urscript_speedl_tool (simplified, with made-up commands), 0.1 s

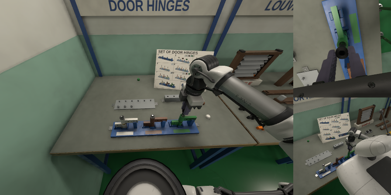R 186 372 300, 1 100 1, 3 1 -100, 23. Base. Camera 518, 0 69 72, 100 0 0

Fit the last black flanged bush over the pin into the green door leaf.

speedl(in_tool([-0.005, -0.001, 0.039, 0.00, 0.00, 0.00]), a=5)
rq_move(210)
set_base([0.000, 0.000, 0.00])
